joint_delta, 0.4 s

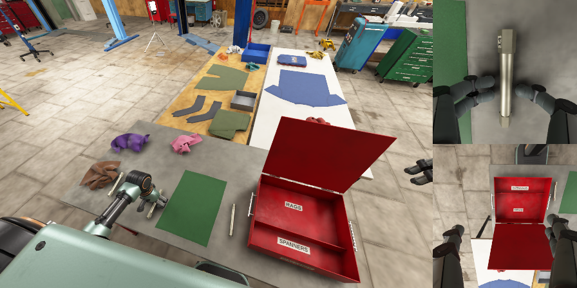R joints 8 133 118 -47 79 110, 371 -383 1393, 0 0 -100, 0 100 0, 126, tips 0 -75 146, 12 74 147, -12 74 147. L joints -13 28 97 28 -83 -88, 346 384 862, 0 0 -100, 2 100 0, 28, tips 0 23 129, 12 -22 131, -12 -22 130. Torso joints 896. Base. Head 14 49. Camera 128 19 1655, 64 16 -75, 25 -97 0

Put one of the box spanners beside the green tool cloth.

R499501500501499499500 L502497492497505496500t500500500i500500500m500500499 B500500500
